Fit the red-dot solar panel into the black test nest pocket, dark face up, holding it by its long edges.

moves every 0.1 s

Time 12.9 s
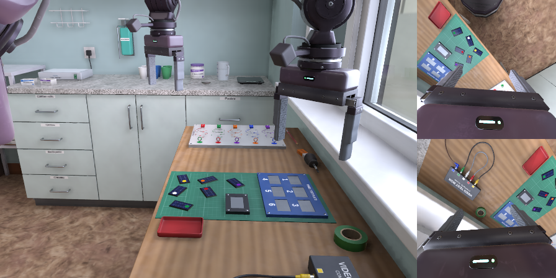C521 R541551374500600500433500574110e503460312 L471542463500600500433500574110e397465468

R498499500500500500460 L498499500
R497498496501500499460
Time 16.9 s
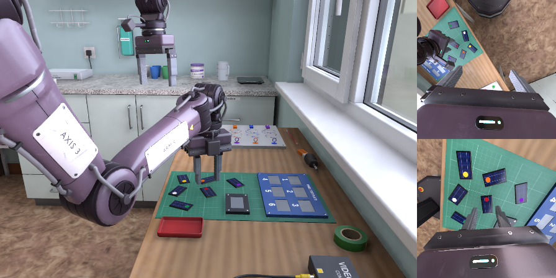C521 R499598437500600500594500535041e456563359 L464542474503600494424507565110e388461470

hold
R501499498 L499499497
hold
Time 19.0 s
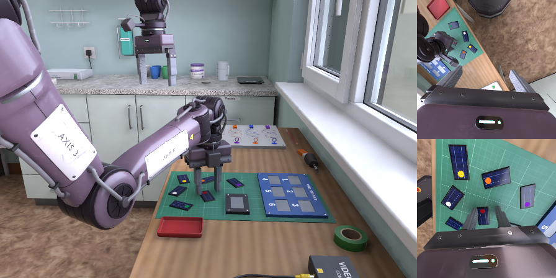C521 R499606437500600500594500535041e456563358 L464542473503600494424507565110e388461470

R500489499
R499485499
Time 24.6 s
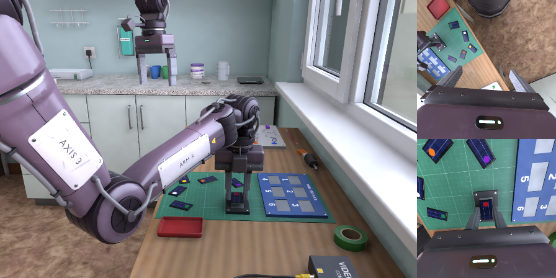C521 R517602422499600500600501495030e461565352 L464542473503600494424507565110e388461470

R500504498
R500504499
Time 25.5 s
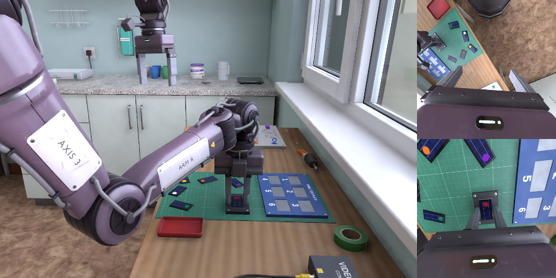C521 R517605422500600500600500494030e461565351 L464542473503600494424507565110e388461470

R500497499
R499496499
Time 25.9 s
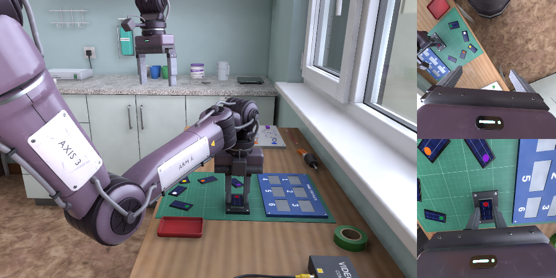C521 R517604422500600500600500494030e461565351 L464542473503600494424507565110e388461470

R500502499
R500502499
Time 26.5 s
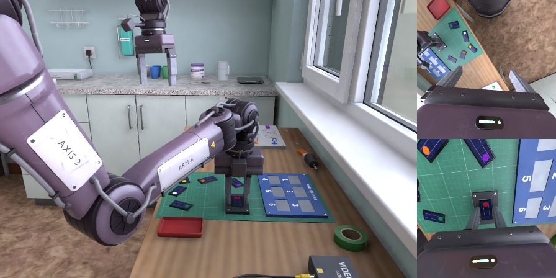C521 R517605422500600500600500494030e461565351 L464542473503600494424507565110e388461470

R499498499
R499497499
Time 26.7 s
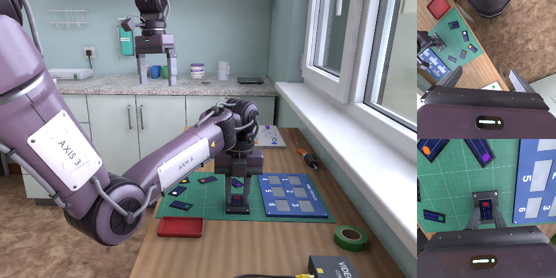C521 R517604422500600500600500494030e461565351 L464542473503600494424507565110e388461470

R500497500
hold
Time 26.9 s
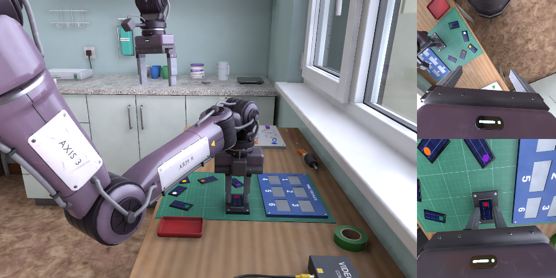C521 R517604422500600500600500494030e461565351 L464542473503600494424507565110e388461470

R499500499
R499501499
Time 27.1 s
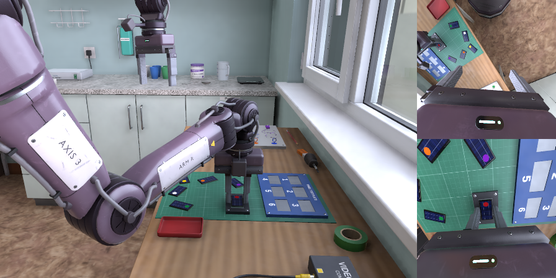C521 R517604422500600500600500494030e461565351 L464542473503600494424507565110e388461470

R500502499
hold
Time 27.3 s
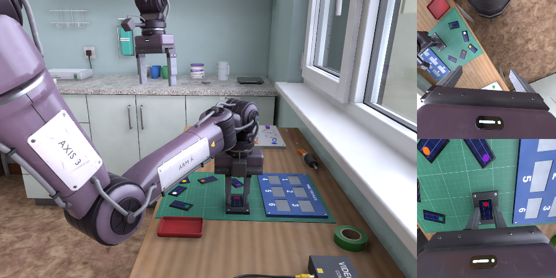C521 R517605422500600500600500494030e461565351 L464542473503600494424507565110e388461470

hold
R499501499
hold
R499501499500500500507
hold
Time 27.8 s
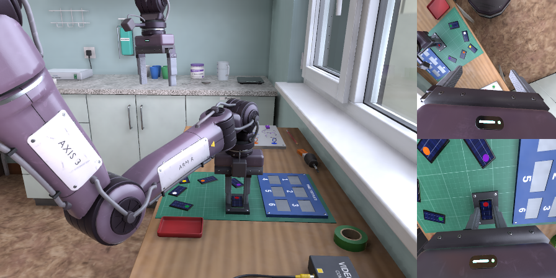C521 R517605422500600500600500494030e461565351 L464542473503600494424507565110e388461470

hold
hold
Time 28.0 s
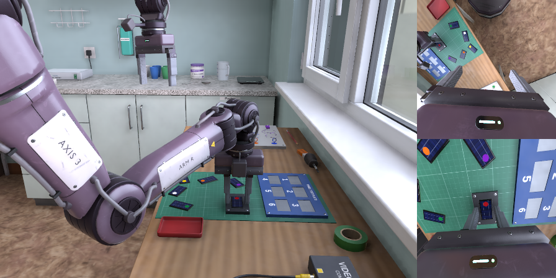C521 R517605422500600500600500494036e461565351 L464542473503600494424507565110e388461470

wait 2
R499499499
R499497499
R500491499
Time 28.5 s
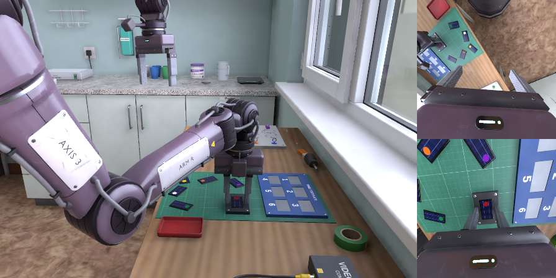C521 R517604422500600500600500494037e461565351 L464542473503600494424507565110e388461470

R500485499
R499480499
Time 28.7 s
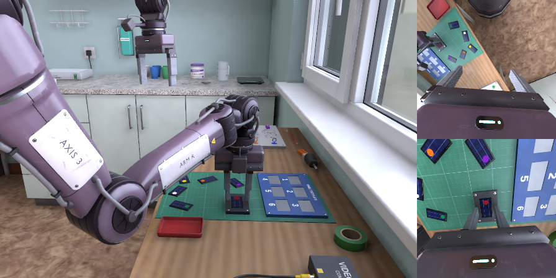C521 R517601422500600500600500494037e462564352 L464542473503600494424507565110e388461470

R499477499e503496507
R500478499e503496508
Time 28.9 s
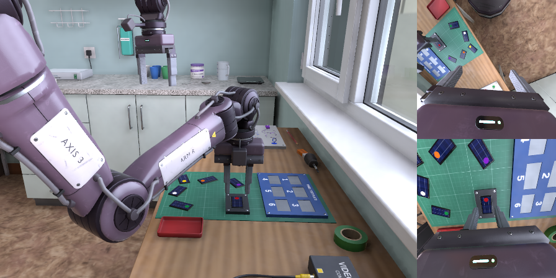C521 R517596422500600500600500494037e462564352 L464542473503600494424507565110e388461470

R499481499
R499485499
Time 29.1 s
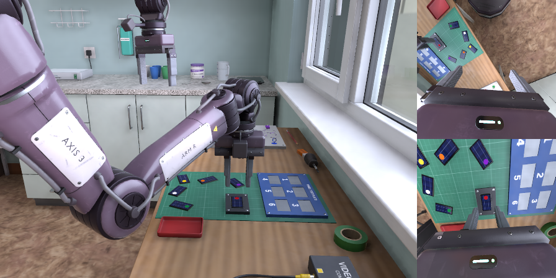C521 R517593422500600500600500494037e462564353 L464542473503600494424507565110e388461470

R500491499
R500496499
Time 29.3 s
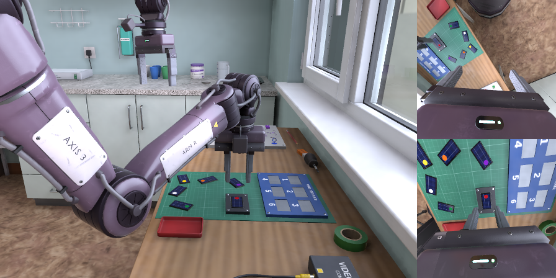C521 R517590422500600500600500494037e463563354 L464542473503600494424507565110e388461470

R499498499
hold
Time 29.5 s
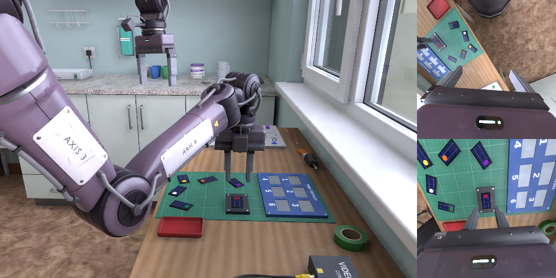C521 R517590422500600500600500494037e463563354 L464542473503600494424507565110e388461470

hold
hold
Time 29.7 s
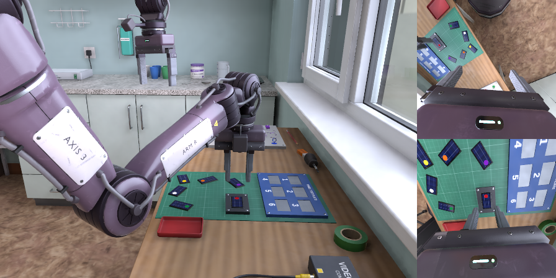C521 R517590422500600500600500494037e463563354 L464542473503600494424507565110e388461470

hold
hold
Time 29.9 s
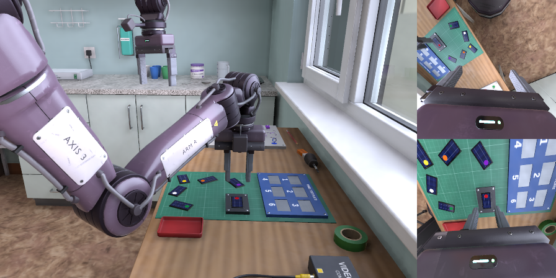C521 R517590422500600500600500494037e463563354 L464542473503600494424507565110e388461470

hold
hold
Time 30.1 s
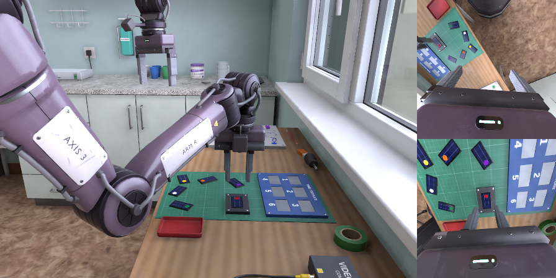C521 R517590422500600500600500494037e463563354 L464542473503600494424507565110e388461470

done
